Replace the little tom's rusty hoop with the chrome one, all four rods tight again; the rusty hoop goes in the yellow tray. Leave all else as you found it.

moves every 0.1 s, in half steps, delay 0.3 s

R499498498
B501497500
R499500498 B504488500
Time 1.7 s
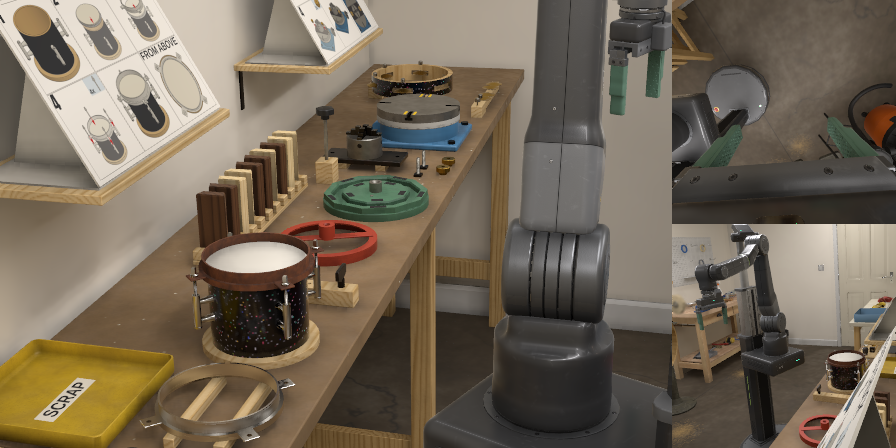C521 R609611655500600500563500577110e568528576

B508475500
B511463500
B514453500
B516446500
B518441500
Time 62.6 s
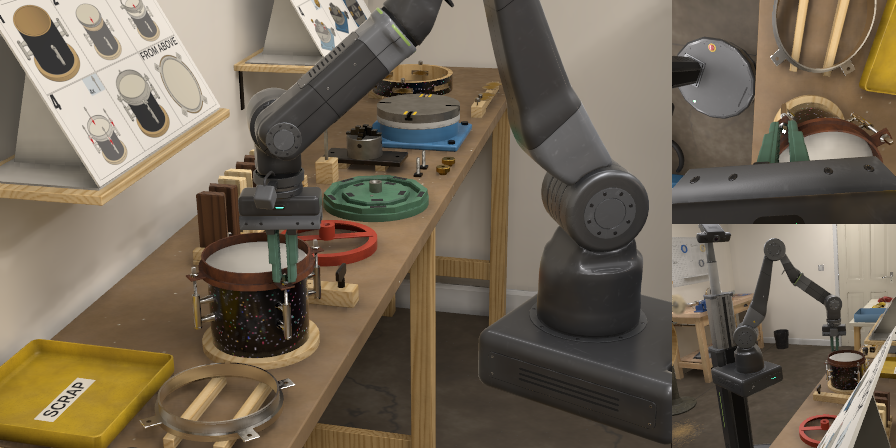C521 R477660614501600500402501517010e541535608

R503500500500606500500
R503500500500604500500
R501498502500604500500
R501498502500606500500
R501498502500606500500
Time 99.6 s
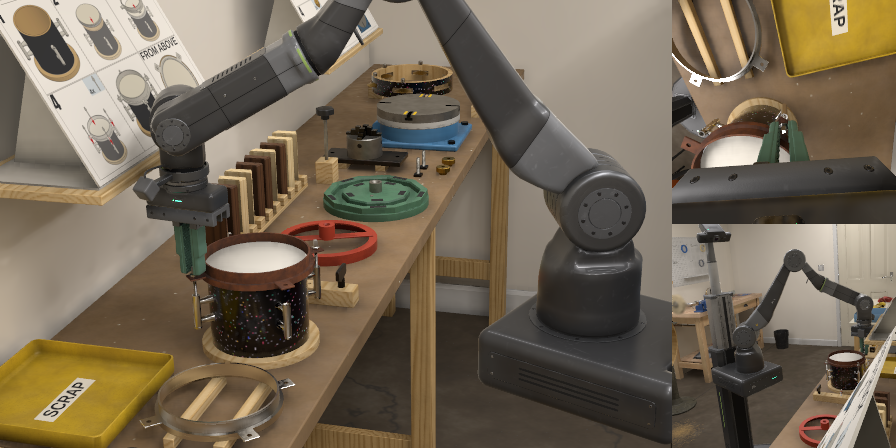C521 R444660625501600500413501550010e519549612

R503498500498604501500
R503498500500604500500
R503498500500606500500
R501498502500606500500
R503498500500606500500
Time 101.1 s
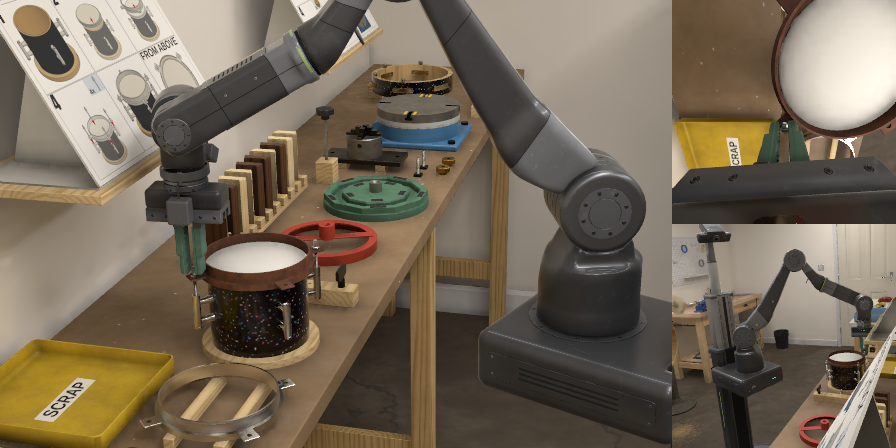C521 R444660625500600500597500474010e519549612

hold
hold
hold
hold
hold
hold
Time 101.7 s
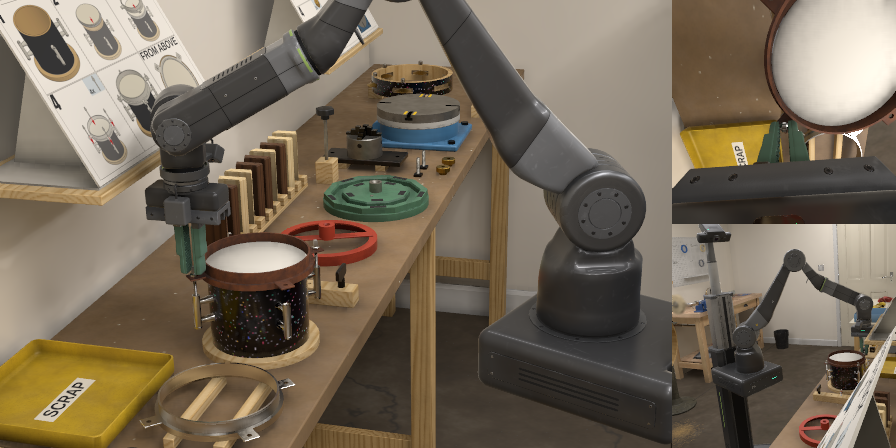C521 R444660625500600500596500470005e519549612

hold
R503498500500456500500
R503498500500412500500
R503498500500396500500
R503498500500396500500
R501498502500394500500
R501498502500394500500
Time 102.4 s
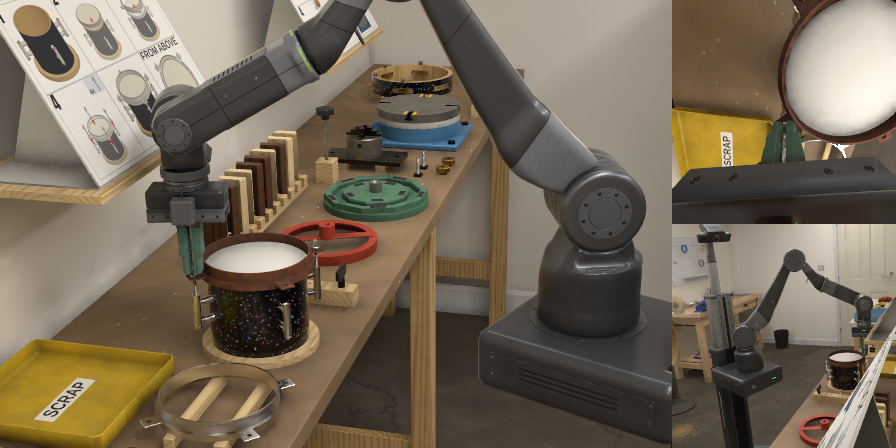C521 R444660625500600500600500502004e519548612

R501498502498394501500
R500498500498394501500
R500498500500396500500
R500498500501396502500
R502498499501394502500
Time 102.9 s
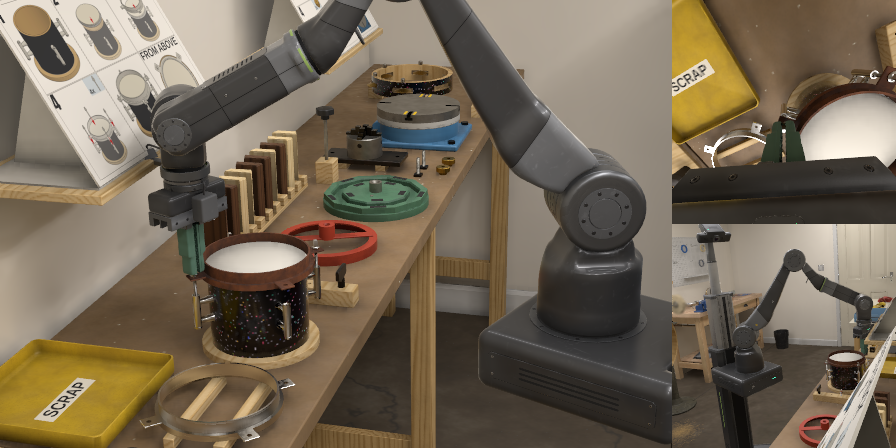C521 R444660625500600500554500584004e519548612

R500498500500394500500
R502498499500394500500
R502498499498394501500
R502498499498394501500
R502498499500402500510
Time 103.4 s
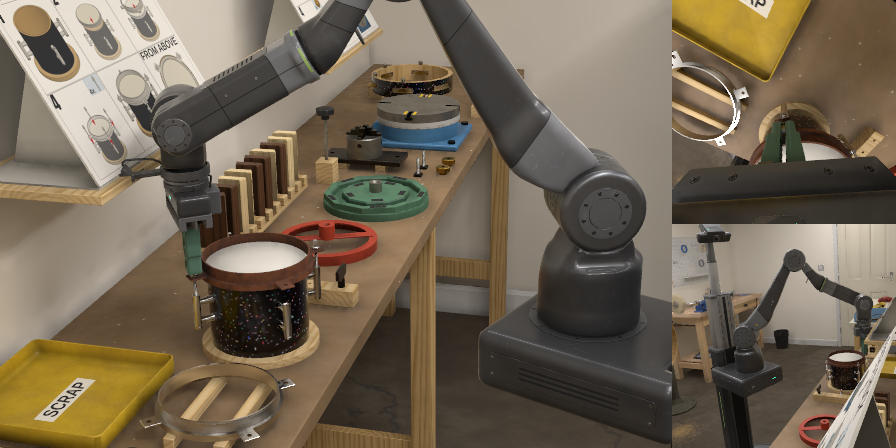C521 R444660625501600500461500592004e519549612

R502498499500438500506
R502498499498476501500
hold
hold
R504498502
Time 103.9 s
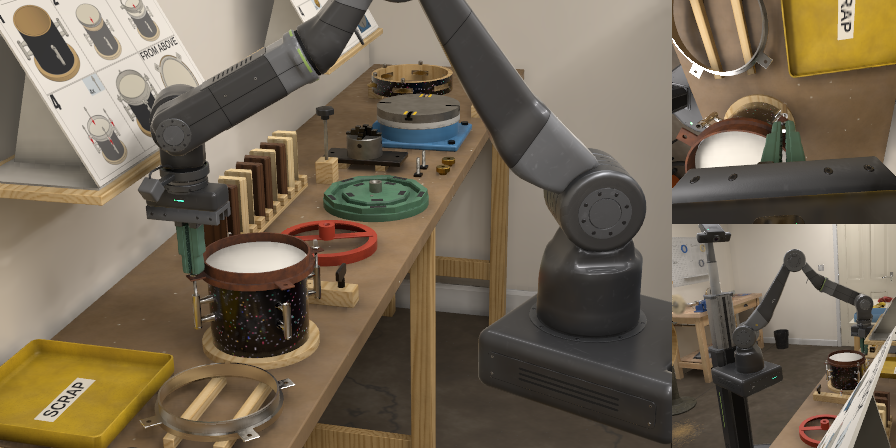C521 R444660625501600500405501531004e519549612

R504498502500508500500
R503498500500544500500
R503498500500584500500
R503498500500602500500
R503498500500606500500
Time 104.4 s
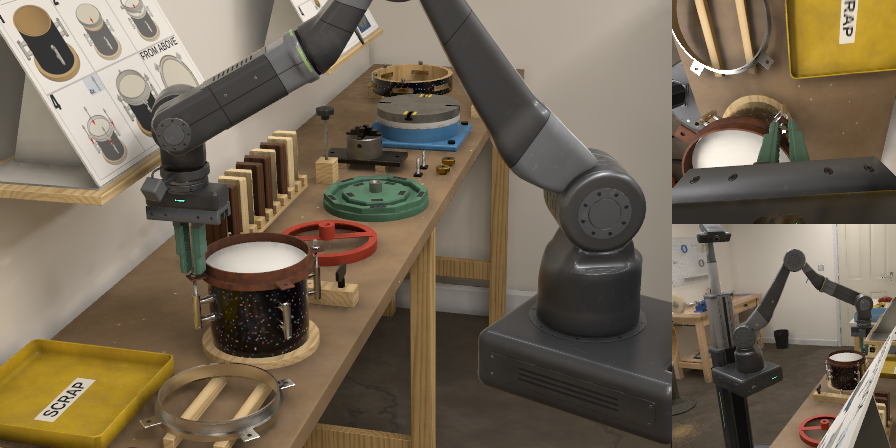C521 R444660625500600500405500531010e519548612

R503498500500606500500
R503498500500606500500
R503498500500604500500
R503498500500604500500
R503498500500606500500
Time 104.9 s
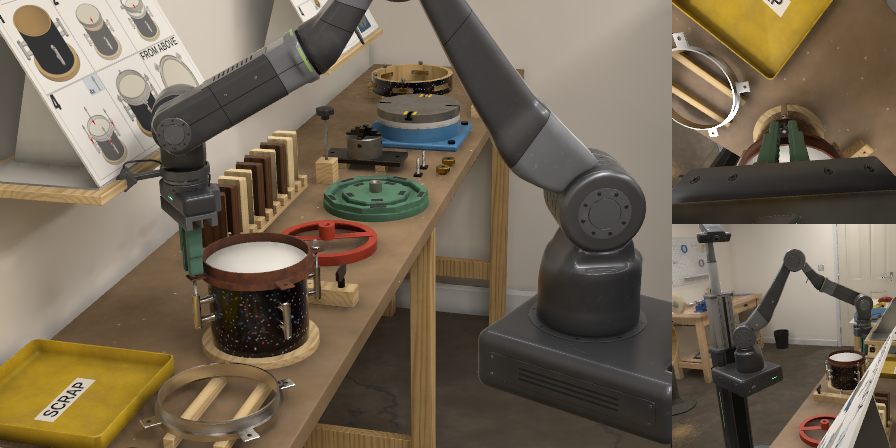C521 R444660625500600500464500593010e519548612

R503498500500606500500
R503498500500606500500
R503498500500606500500
R503498500500606500500
R503498500500606500500
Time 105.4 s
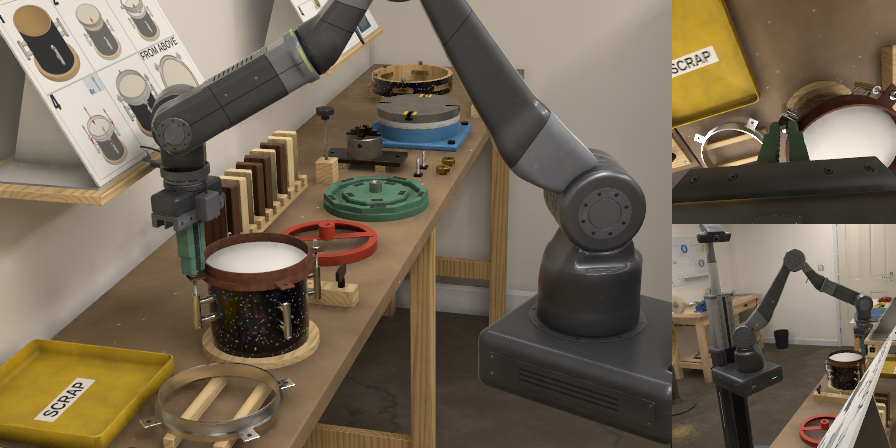C521 R444660625500600500557500582010e519548612

R503498500500606500500
R503500500501598502500
R501500502501562502500
R503498500
hold
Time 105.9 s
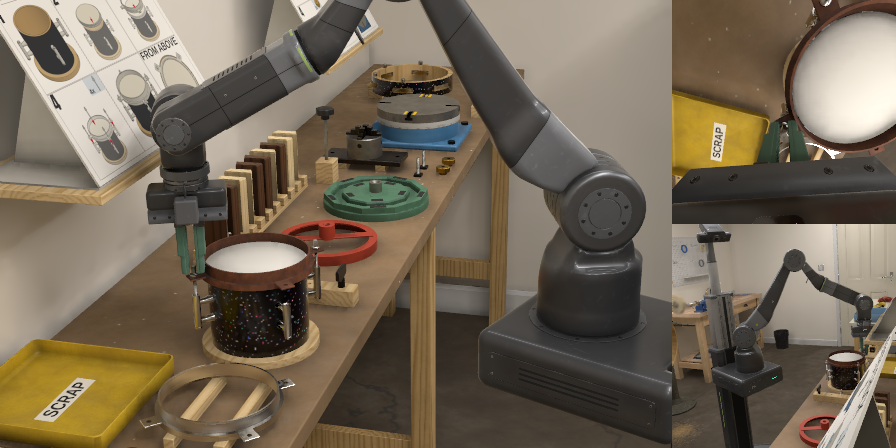C521 R444660625500600500600500497010e519548612

R503498500500500500490
hold
hold
hold
hold
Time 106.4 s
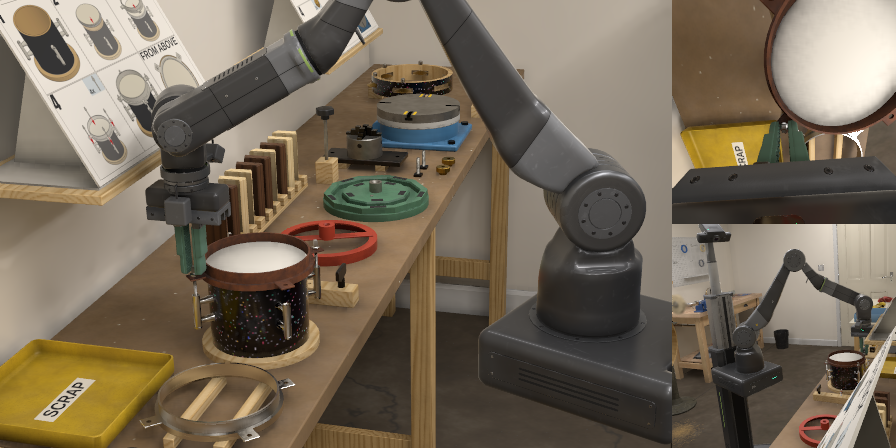C521 R444660625500600500595500470010e519548612

hold
R503498500498492501500
R503498500498456501500
R503498500500418500500
R501498502500398500500
R501498502500394500500
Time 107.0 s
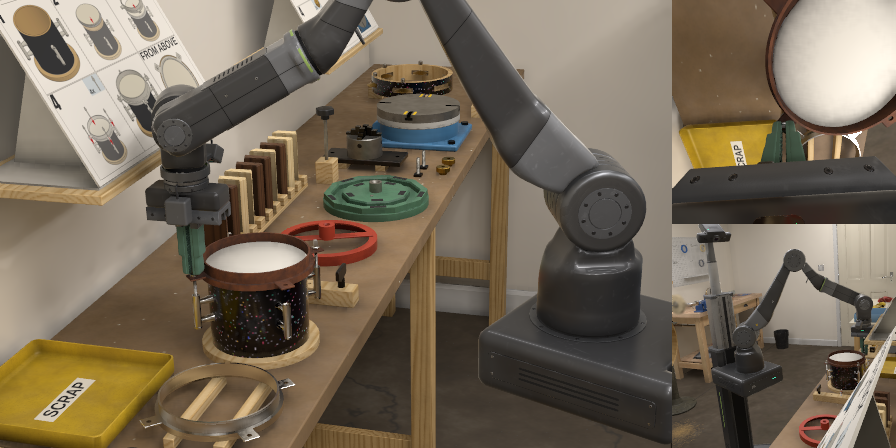C521 R444660625500600500597500476004e519548612

R501498502500394500500
R501498502500394500500
R501498502500396500500
R500498500500396500500
R500498500500394500500
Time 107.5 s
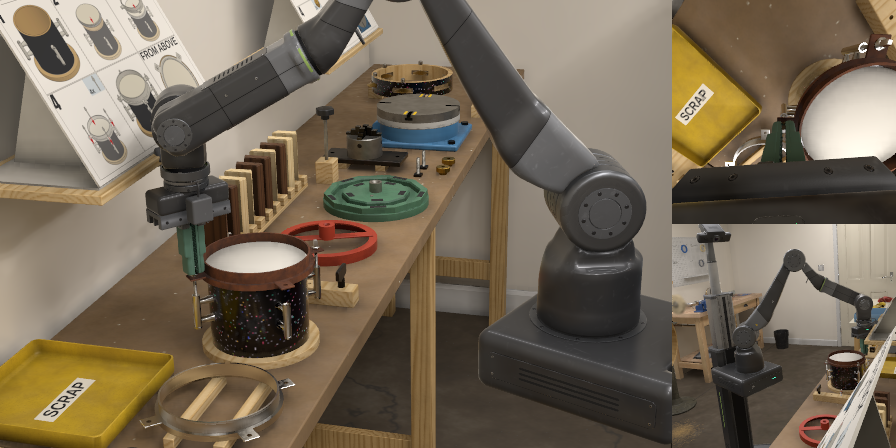C521 R444660625500600500576500565004e519549612

R500498500498394501500
R500498500498394501500
R500498500501394502500
R500498500501394502500
R502498499500394500500
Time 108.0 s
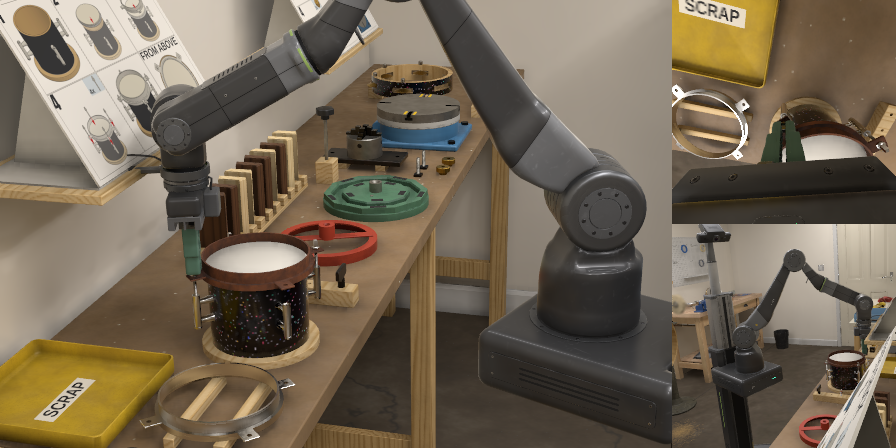C521 R444660625500600499489501599004e519549612

R502498499498394501500
R502498499498402501510
R502498499500438500506
hold
hold
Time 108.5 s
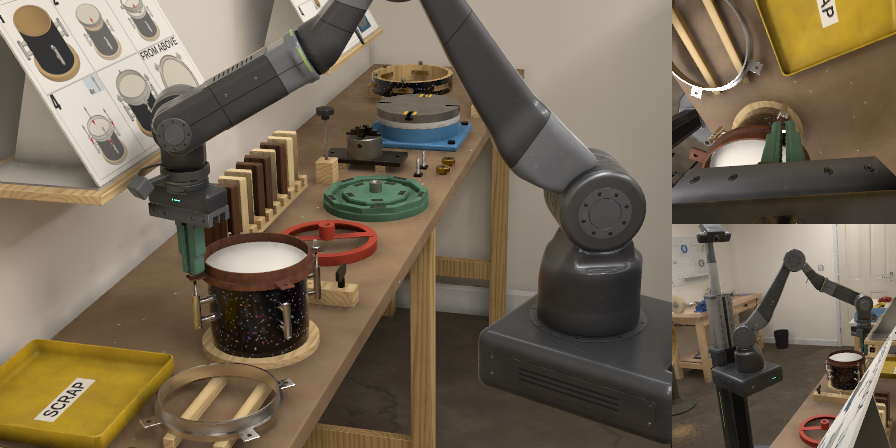C521 R444660625500600500411500547004e519549612

R502498499498500501500
hold
R504496502500508500500
R504498502500544500500
R503498500500582500500
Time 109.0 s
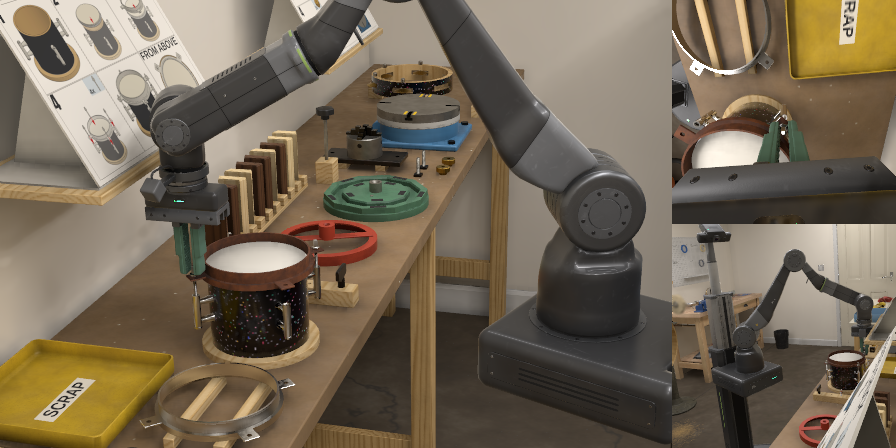C521 R444660625500600500404500529010e519549612

R503498500500602500500
R503498500500606500500
R503498500500606500500
R503498500500606500500
R503498500500606500500
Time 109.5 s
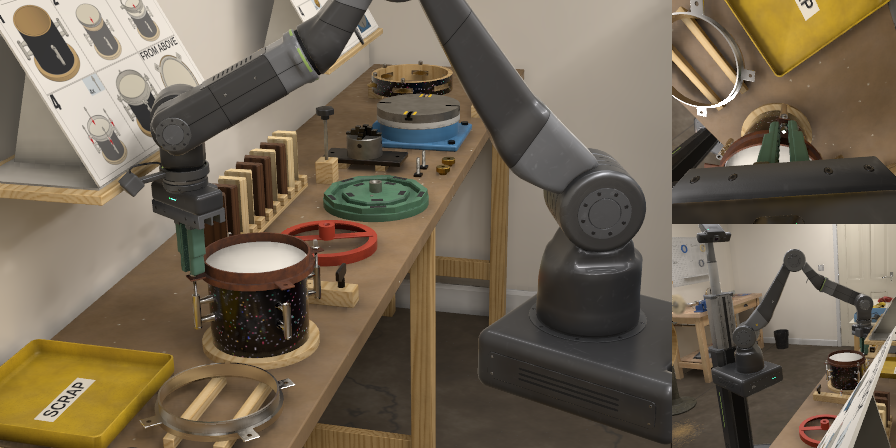C521 R444660625500600500438500579010e519549612

R503498500500606500500
R503498500500606500500
R503498500500606500500
R503498500500604500500
R503498500500604500500
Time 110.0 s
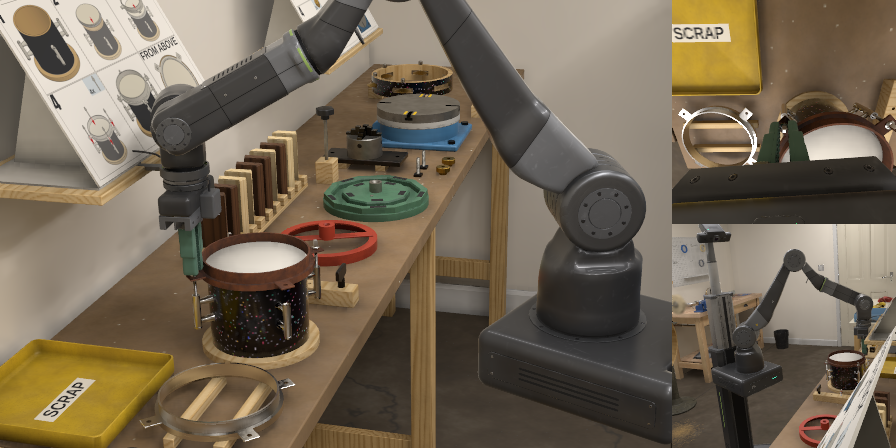C521 R444660625500600500531500595010e519548612

R503498500500606500500
R503498500501606502500
R503498500501606502500
R503498500500598500500
R501498502500562500500
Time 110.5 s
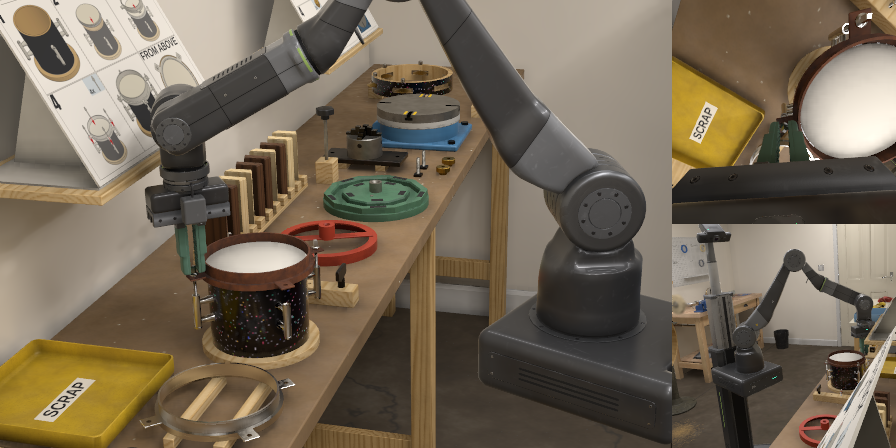C521 R444660625500600500596500527010e519548612

hold
R503498500498504501500
R504498499498500501490
hold
R503498500
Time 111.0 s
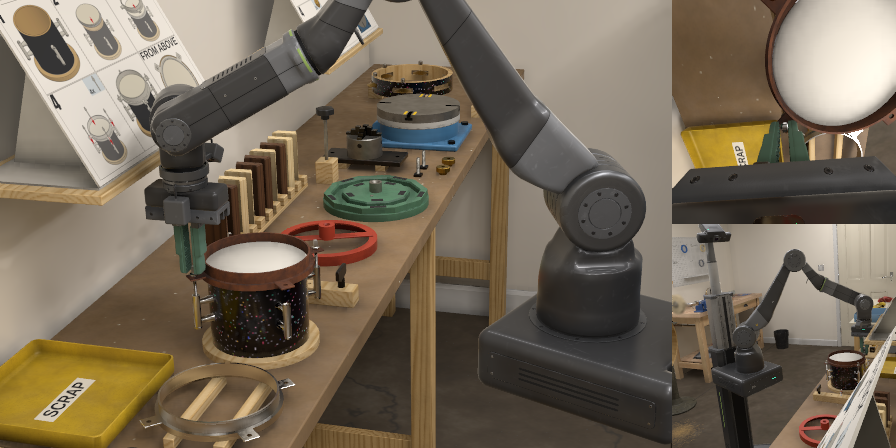C521 R444660625500600500596500470010e519549612

hold
hold
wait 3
R501498502500456500500
R503498500500412500500
R501498502501396502500
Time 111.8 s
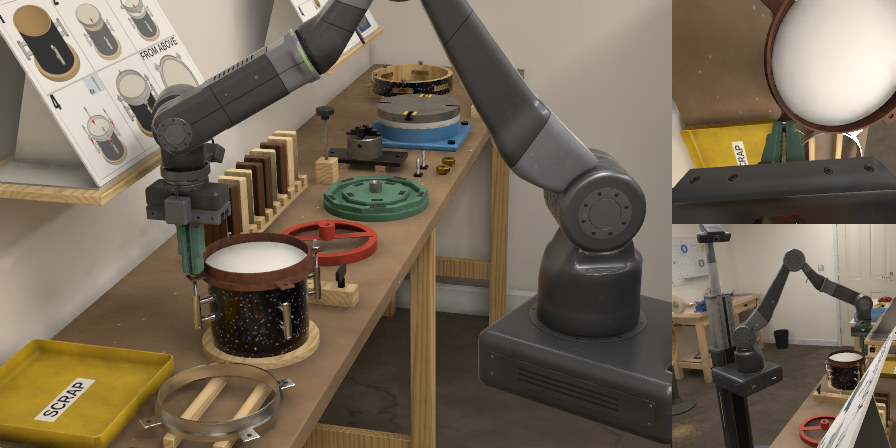C521 R444660625500600500596500471004e519548612

R501498502501394502500
R501498502500394500500
R501498502500394500500
R501498502501396502500
R501498502501396502500
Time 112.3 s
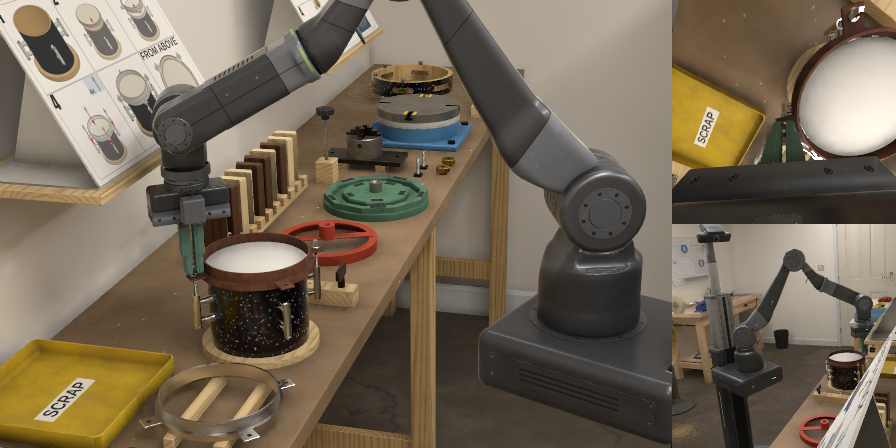C521 R444660625500600500592500540004e519548612

R500498500500394500500
R500498500500394500500
R500498500501394502500
R500498500500394503500
R500498500498394501500
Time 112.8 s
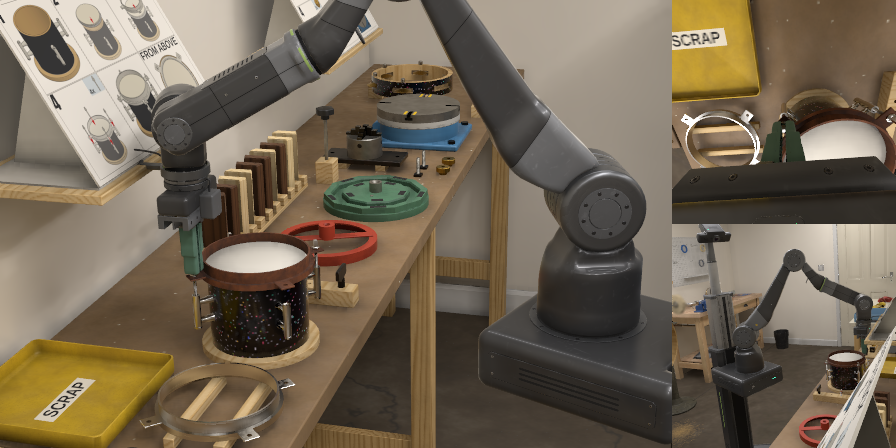C521 R444660625500600500519500598004e519548612

R500498500500394500500
R502498499500394500500
R502498499498402501510
R502498499498438501506
hold
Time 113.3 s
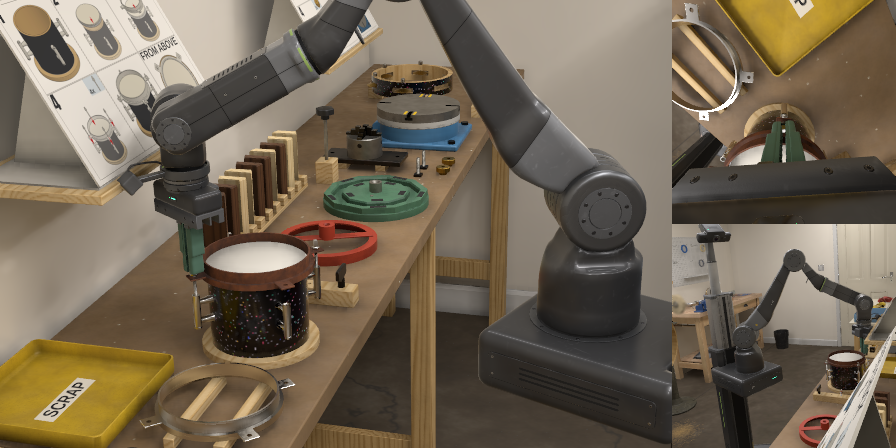C521 R444660625501600500428501570004e519549612

hold
R504498502500500500500
hold
R503498500500508500500
R503498500501544502500
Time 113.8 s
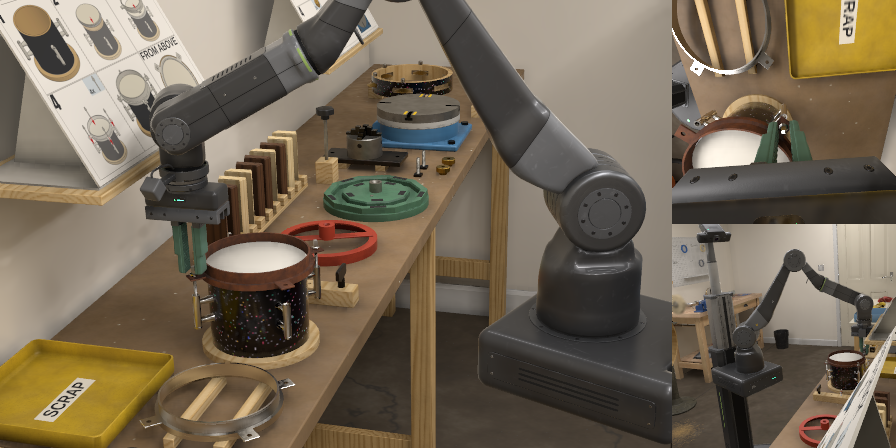C521 R444660625500600500404500530010e519549612

R503498500501582502500
R503498500500602500500
R503498500500606500500
R503498500500606500500
R503498500500606500500
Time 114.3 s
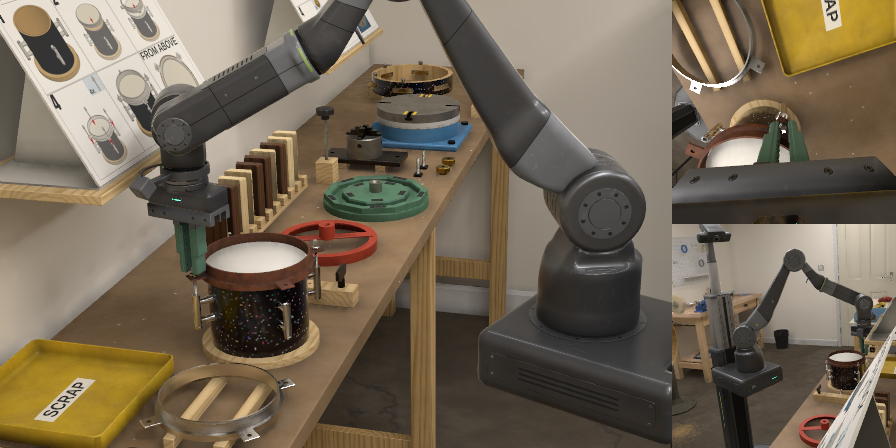C521 R444660625500600500418500557010e519548612

R503498500498606501500
R503498500498606501500
R503498500500604500500
R503498500500604500500
R503498500500606500500
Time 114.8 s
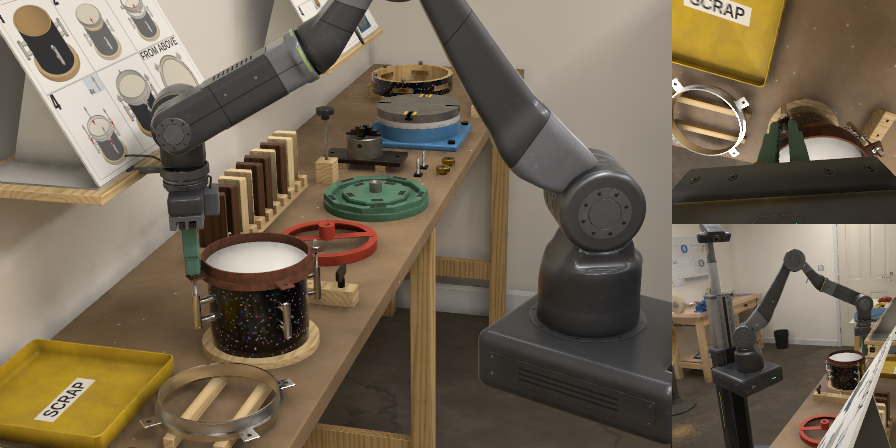C521 R444660625500600500503500600010e519548612

R503498500500606500500
R503498500500606500500
R503498500500606500500
R503498500500606500500
R503498500500598500500
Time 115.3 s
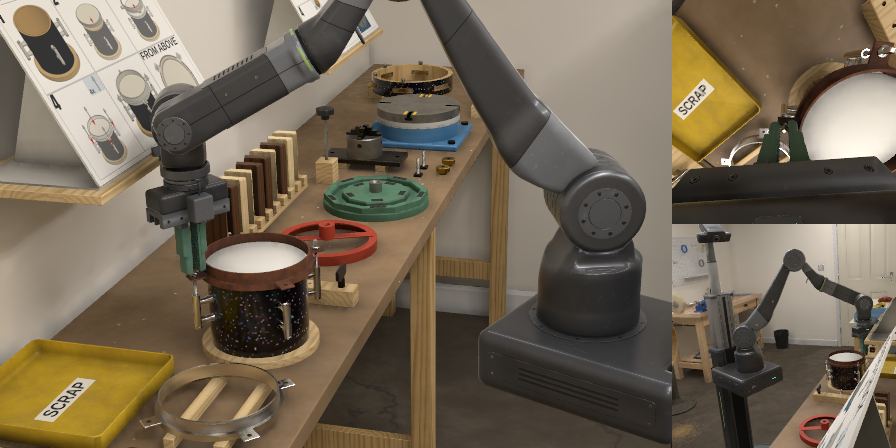C521 R444660625500600500584500554010e519548612

R503498500500562500500
hold
hold
R503498500501500502490
hold
